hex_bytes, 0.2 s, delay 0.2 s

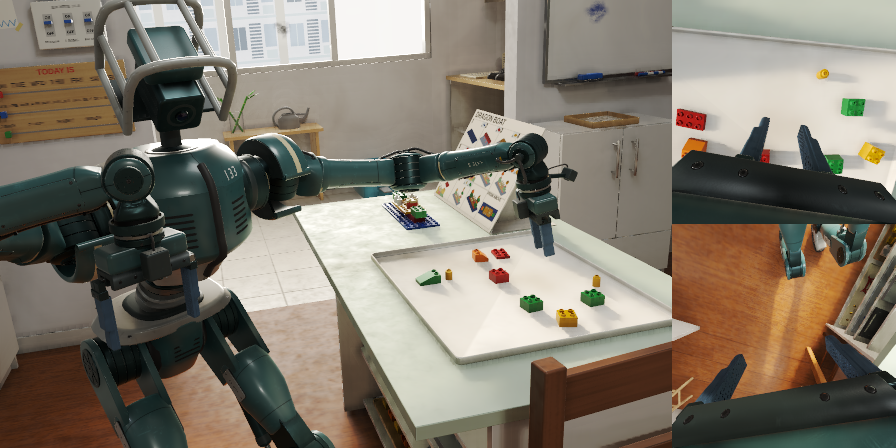R -275 376 776, 0 100 0, 72 0 70, 110. L 404 476 1233, 19 98 1, 7 -1 -100, 40. Base. Camera 558, -2 31 95, 100 7 0

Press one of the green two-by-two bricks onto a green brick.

800800800800800800000882A2789983681370FA2E800800800
